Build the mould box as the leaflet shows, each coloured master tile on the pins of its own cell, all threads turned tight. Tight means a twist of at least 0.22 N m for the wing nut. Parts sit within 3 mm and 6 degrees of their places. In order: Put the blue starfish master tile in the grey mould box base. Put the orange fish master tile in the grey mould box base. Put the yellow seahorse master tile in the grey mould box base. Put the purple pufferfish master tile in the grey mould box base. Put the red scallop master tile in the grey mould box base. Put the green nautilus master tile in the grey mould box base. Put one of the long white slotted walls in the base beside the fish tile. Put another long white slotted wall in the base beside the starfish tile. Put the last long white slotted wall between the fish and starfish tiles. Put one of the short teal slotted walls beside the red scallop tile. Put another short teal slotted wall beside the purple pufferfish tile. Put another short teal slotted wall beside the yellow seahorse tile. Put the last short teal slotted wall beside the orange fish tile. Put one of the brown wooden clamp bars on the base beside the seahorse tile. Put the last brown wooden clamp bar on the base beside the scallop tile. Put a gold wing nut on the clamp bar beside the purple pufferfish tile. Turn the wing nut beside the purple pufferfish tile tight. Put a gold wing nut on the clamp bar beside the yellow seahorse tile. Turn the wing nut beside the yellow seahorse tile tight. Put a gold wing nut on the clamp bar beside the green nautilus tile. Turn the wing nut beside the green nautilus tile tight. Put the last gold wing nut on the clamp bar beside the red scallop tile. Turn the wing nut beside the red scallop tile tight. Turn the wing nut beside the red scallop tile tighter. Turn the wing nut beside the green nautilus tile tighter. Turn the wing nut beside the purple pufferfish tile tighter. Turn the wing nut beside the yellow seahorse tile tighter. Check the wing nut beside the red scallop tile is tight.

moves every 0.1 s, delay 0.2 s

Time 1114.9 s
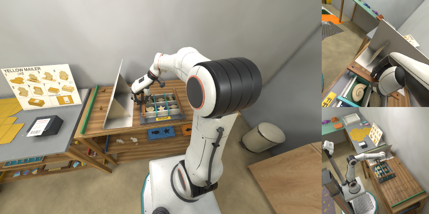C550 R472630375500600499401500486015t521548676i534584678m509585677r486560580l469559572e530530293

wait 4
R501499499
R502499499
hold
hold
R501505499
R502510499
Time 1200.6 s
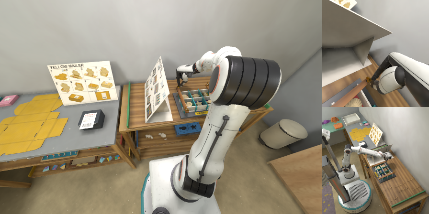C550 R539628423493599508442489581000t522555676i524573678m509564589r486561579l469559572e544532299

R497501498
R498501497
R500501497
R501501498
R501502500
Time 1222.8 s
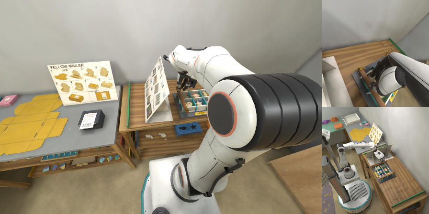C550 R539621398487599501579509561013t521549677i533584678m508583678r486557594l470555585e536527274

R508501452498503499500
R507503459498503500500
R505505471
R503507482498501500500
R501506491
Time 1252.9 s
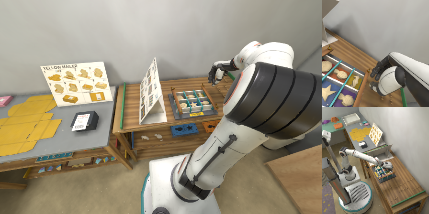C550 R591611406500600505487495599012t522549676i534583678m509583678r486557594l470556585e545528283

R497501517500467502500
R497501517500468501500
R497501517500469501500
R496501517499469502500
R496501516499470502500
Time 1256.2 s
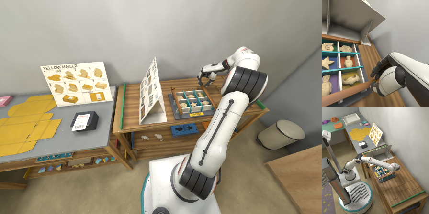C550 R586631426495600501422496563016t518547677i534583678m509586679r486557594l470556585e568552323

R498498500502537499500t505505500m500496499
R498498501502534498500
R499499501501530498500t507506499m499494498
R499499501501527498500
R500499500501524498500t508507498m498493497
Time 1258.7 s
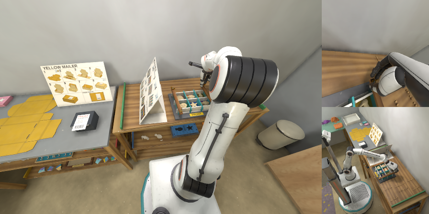C550 R586631428503600504557496582017t520547677i534583678m510586679r486557594l470556585e545533301

R501499500500523500500t514517495
R501498500500530499500m498482491
R502498501500534499500
R501498500499529499500t514518495m497481491
R501498499499516499500t515519494m497481490
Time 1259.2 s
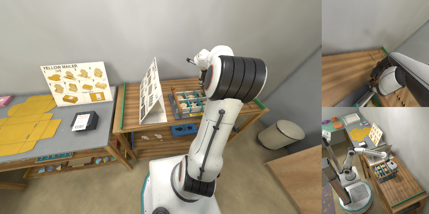C550 R586631428503600503581495558017t520546677i534583678m511587679r486557594l470556585e544534305

Rt515520494m497480490
Rt516521494m497479490
hold
R501499498500509500500t517522493m497478489
R502499499500524500500
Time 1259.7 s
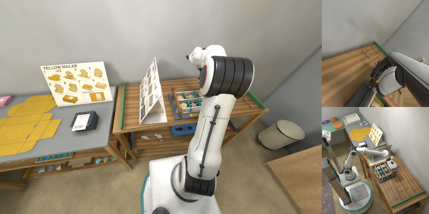C550 R586631429505600502590495543017t519546677i534583678m509587679r486557594l470556585e543537311

R503499499499536500500t517523493
R503498498499540500500t518524493m499477488
R502499498499533500500t519525492
R500499497499519500500
Rt521527491m499475487
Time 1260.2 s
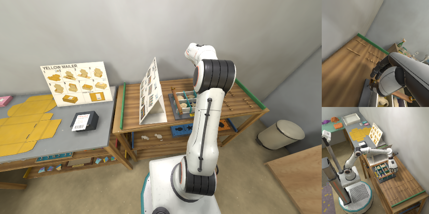C550 R587631429505600501600495502018t518545677i534583678m508587679r486557594l470556585e542544322

Rt522527491
Rt523528490m499474486
R500499496499508500500t523529490
R500499496499517500500t524530490m500473486
R501499497499524500500t523530489m501473485
R498499496498526500500t499505498
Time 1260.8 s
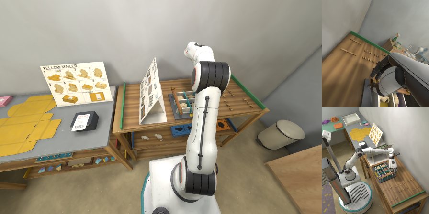C550 R588631429505600500599495486018t519546677i534583678m506587679r486557594l470556585e542549328

R495499497498521500500t489483506
R494501498499511501500t487480507m497487492
Rt487486505m497489494
Rt491494502m497491495
Rm498492496
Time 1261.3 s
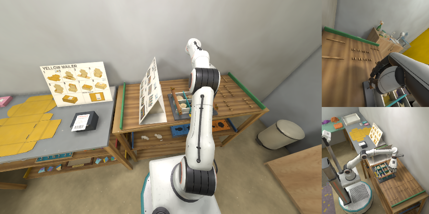C550 R590630429506600498588494452002t530556675i534584678m510574673r486557594l470556585e544561339

R493502496499505501500m498494497
R494502496499513501500t499499500m498495498
R494503496499515502500m498496499
R493504495498509502500m498497499
R492504495498503502500m499498500
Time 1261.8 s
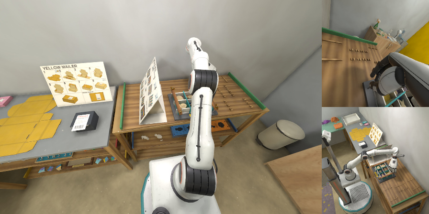C550 R590630429506600498583494444009t521550677i534583678m509576674r486557594l470556585e544565342

Rm499500500
Rm499501501
R492502496m499502501
R495496496m499504502
R496490496499499502500m500504502
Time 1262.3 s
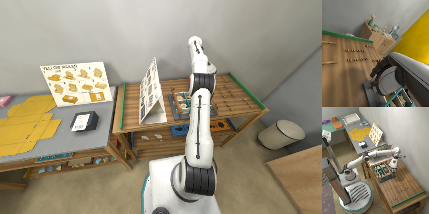C550 R590630429506600497578493438009t521549677i534583678m508577675r486557594l470556585e545570345

R496485496499497502500m500504502
R495484495499492501500m500503501
R495489495499484500500
R496495496500477500500m501501500
R497497498500472500500
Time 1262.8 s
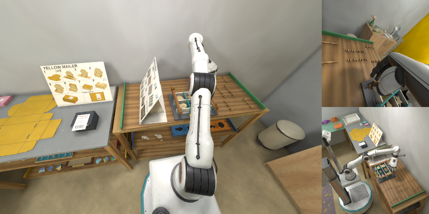C550 R590625429504600497580495440012t521549677i534583678m508582678r486557594l470556585e545567343

R498498499500468500500
R497499500501467501500
R497499499501468501500
R497499499501471500500
R498499499502477500500
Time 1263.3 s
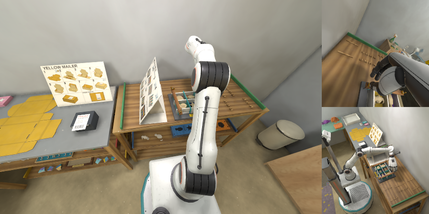C550 R588624428505600498599495491013t521549677i534583678m509583678r486557594l470556585e542547325

R499499499502484500500
R499499499501490500500
R499499499
hold
hold
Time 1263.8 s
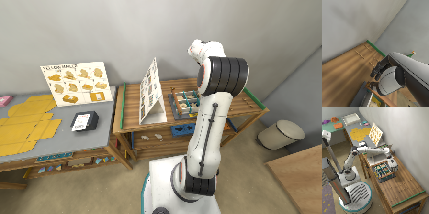C550 R587624429505600500596495529013t521549677i534583678m509583678r486557594l470556585e542538314

hold
hold
R501499499
hold
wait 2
R499504498501497500500
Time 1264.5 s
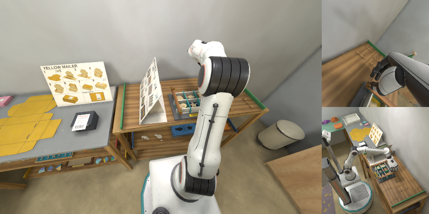C550 R587624429505600501595495530013t521549677i534583678m509583678r486557594l470556585e542538313

R497509497501495500500
R498512497500495500500
R499513498500497501500
R500511499
R500508499501501500500
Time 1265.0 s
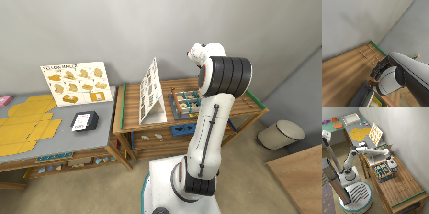C550 R587628428505600501593495536013t521549677i534583678m509583678r486557594l470556585e542537312

R501504499501509499500
R501501499500518500500
R501499500500522500500
R501499500500523500500
R501499500499521500500t501501500
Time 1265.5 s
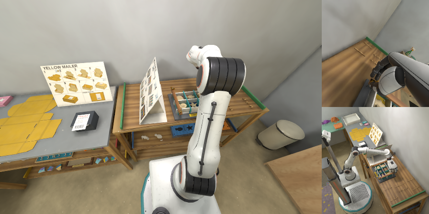C550 R587631428505600501598495518013t520549677i534583678m509583678r486557594l470556585e542540316

R501499500499519500500t503502500
R501500499499517500500t504503499
R501500499499515500500t506505499
R500500499499512500500t507506499m499496498
R500500498500510500500t509507499
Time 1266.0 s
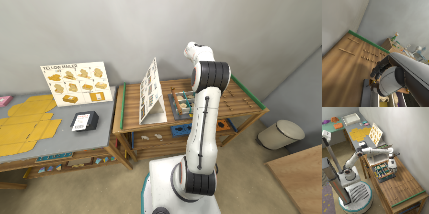C550 R588631428505600499598495483018t516545677i534583678m510587679r486557594l470556585e542548327

R500500498500507500500t511508499m499494498
Rt513509499m498492497
Rt514510499m498491497
Rt515511498m498490496
R500500498500499500500t517512498
R499500498500486500500t518513497m498489496
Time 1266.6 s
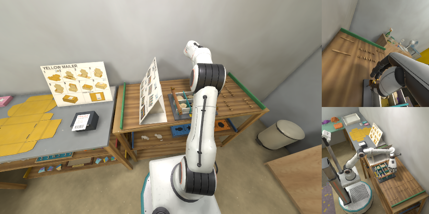C550 R588631428505600499596495472020t515545677i534583678m510588679r486557594l470556585e542552331

R499500498500473500500t519514497m498488496
R498498498500471500500t518514496m498488495
R498495499501474500500t515514496
R499489499502482500500
R500482499502489500500
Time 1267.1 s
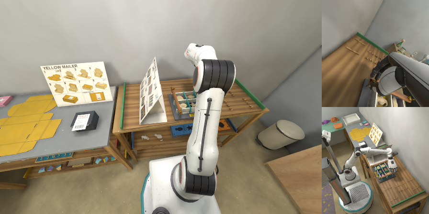C550 R587631428505600499600495507015t523548677i534583678m509584678r486557594l470556585e542543321

R501479500501492500500t507512497
R501482499500493500500t500507498
R500490499t490493502m501505503
R499496498501499500500t489490503m501508504
Rt492492502m501507503
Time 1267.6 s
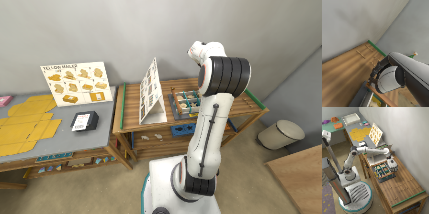C550 R587625428505600501595495531000t534560674i534583678m507575674r486557594l470556585e542537312

hold
R499499499
R493499498500499501500t499499500
R484499496500497502500
R473498494500495502500
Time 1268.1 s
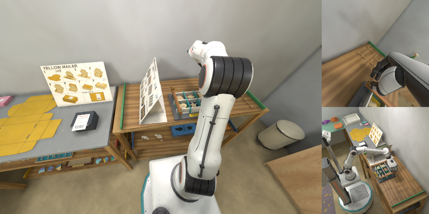C550 R587624428505600502594495533012t522550676i534583678m509584678r486557594l470556585e542537311

R464498493501494503500
R455499492501492504500
R448499491500491504500
R443499490500490505500
R443499490500490506500
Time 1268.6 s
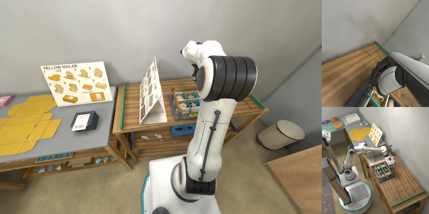C550 R570624425500600503591499542013t521550676i534583678m509584678r486557594l470556585e538534304

R444499490500490506500
R447499491499490505500
R455499492499491505500
R464500494499493505500
R473500495500495504500
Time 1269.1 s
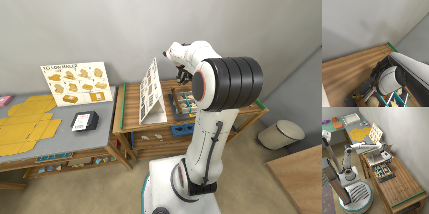C550 R538623420492600502581505559013t521549676i534583678m509584678r486557594l470556585e533531296

R482499497500497503500
R492499498
hold
hold
hold
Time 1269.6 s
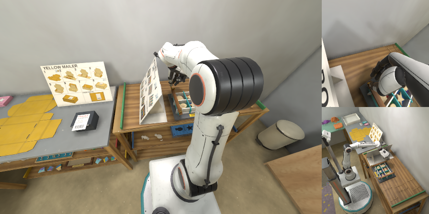C550 R525624418487599501575509565013t521549676i534583678m509584678r486557594l470556585e532530294

R500504499500499500500
R500510499
R500513499
R501512499
R501510499
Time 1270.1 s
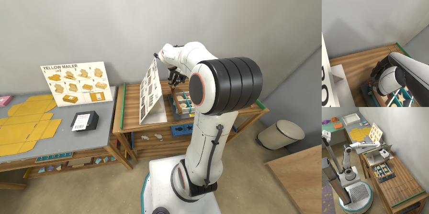C550 R525626418487599500575510566013t521549676i534583678m509584678r486557594l470556585e532530295

R501508499500502500500
R500504500498511500500
R500501501496520499500
R501500501496524498500
R501500500496524497500
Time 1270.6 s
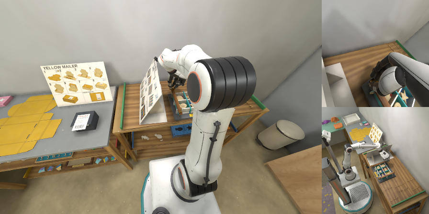C550 R525631418486599500579511560013t521549676i534583678m509584678r486557594l470556585e531531298

R501499500496522497500
R501500500497521497500t503503500
R501500500497519497500m500497499
R501500499497516497500t507506499m500496498
R501501499498513498500t509507499m499495497
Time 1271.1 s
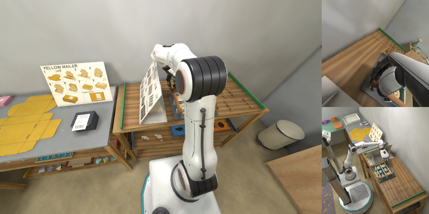C550 R525631418491600499597509521018t517546677i534583678m509587679r486557594l470556585e526537310

R501501499498511499500t511508499m498493497
R502500498498507499500t513508499
Rt514510499m498490496
Rt516511498m498489495
Rt517512498m498488495
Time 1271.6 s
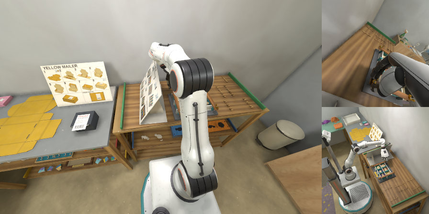C550 R525631418494600498600506500020t514544677i534583678m510589680r486557594l470556585e524542317

Rt518513498m497487495
Rt518514497m497486495
Rt519515497m498485494
Rt519515496
Rt519516496m498484493
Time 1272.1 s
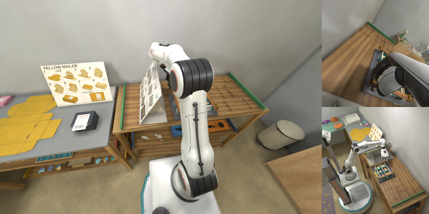C550 R525631418494600498600506501019t517545678i534583678m509588680r486557594l470556585e524542317

R501500499501494501500t518517495
R501500499502480503500t518518495m498483492
R501499498503473504500t512519494m499483492
R499497496504474504500t504506498
R498491497504480503500t492494502m500491495
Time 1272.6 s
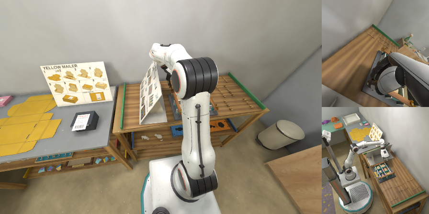C550 R526631418492600498598508516005t536556675i534583678m508582677r486557594l470556585e525539313

R499485497503486502500t492488504m500493496
R500482497502490501500t489486504
R500482497502491501500t488487503m500497499
R500486498502494500500t491496501m500504502
Rt495500500m501509505
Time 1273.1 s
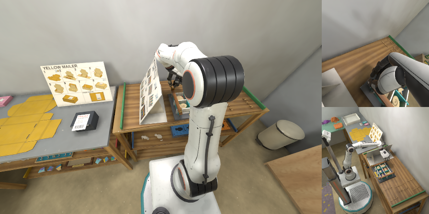C550 R525627418488599499586511550005t530552676i534583678m508575673r486557594l470556585e530532300

Rm501509504
R500499500
Rt500501500
R501494499t500495500i500506500m500506501
R501486499t500489500i500511500m500511500
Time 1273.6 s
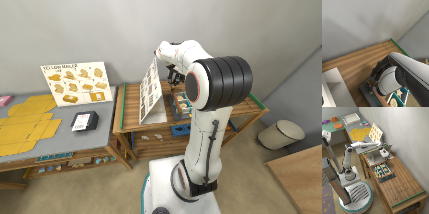C550 R525624418488599500583511554013t521549677i534583678m509583678r486557594l470556585e530531298

R501476498t500488500i500512500m500512500
R502468497
R508464491
R517464482499499499500
R527471471499499498500
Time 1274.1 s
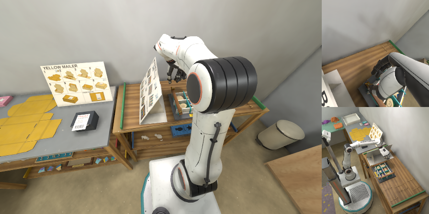C550 R526615418488599500583510554038t521537677i534596678m509596678r486557594l470556585e531531295

R534485462500500497500
R538495457500500496500
R539499456499500496500
R539500457499501496500
R537500459499501496500
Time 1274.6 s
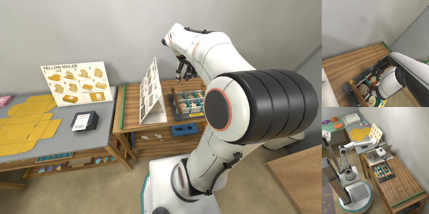C550 R541603402491600500583507555039t521536677i534597678m509597678r486557594l470556585e536527277

R533500463499500496500
R527500470499500496500
R521500477
R515500484499500497500
R509500491
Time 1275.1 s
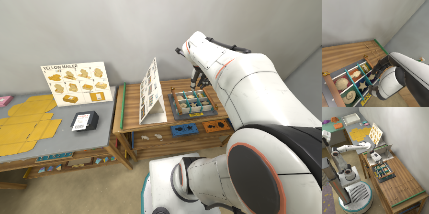C549 R559603381497600500584502555039t521536677i534597678m509597678r486557594l470556585e537528256

R504500497
hold
hold
hold
hold
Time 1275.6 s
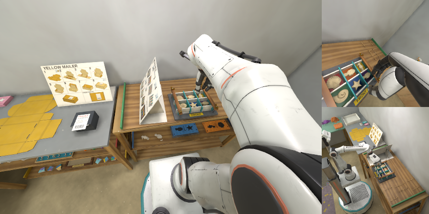C549 R564603377499600500584501555039t521536677i534597678m509597678r486557594l470556585e536528251

hold
R500500500
hold
R500500500
hold
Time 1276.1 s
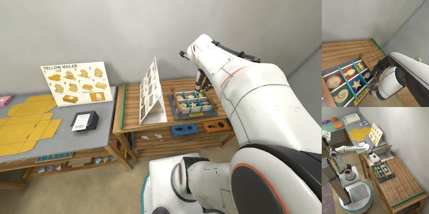C549 R564603377500600500584501555039t521536677i534597678m509597678r486557594l470556585e536528252

R500500500
hold
hold
hold
hold
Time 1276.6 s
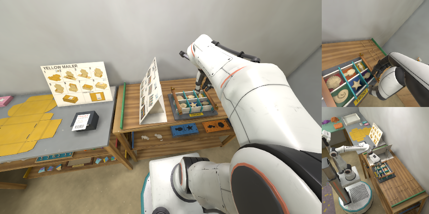C549 R564603377500600500584501555039t521536677i534597678m509597678r486557594l470556585e536528252

done
